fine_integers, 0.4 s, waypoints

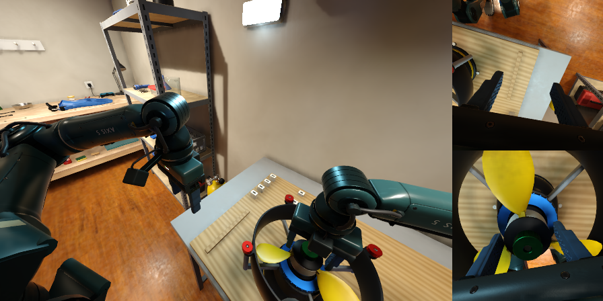R 339 -89 194, 0 0 -100, -23 -97 0, 73. L 308 211 293, 0 0 -100, 38 93 0, 70. Base. Camera 113 32 585, 79 30 -54, 35 -94 0
33892,-8886,19383,31171,-3589,5,7302,30805,21081,29253,6071,30817,21,6962,0,0,0

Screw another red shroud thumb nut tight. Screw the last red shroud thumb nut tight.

33873,-8883,19401,31170,-3575,2,5302,30777,21093,29298,6071,30817,22,6962,-9,37,-4
